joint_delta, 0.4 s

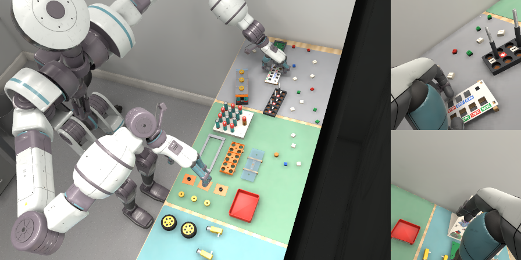R joints 100 48 -66 126 -120 97 -110, 629 -121 408, 0 0 -100, 100 0 0, 119, tips 21 -14 152, 30 130 154, 6 130 155. L joints 49 91 -69 92 64 -17 33, 540 714 18, 2 0 -100, -99 -17 -1, 26, tips 24 -26 134, 25 -90 135, 9 -54 93. Torso joints 514. Base. Camera 1128 -562 1558, -40 42 -82, 83 54 -14

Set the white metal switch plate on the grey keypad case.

R500499500500500500500500 L497495498496490504508500t500501500i500500500m500500500 B500500500
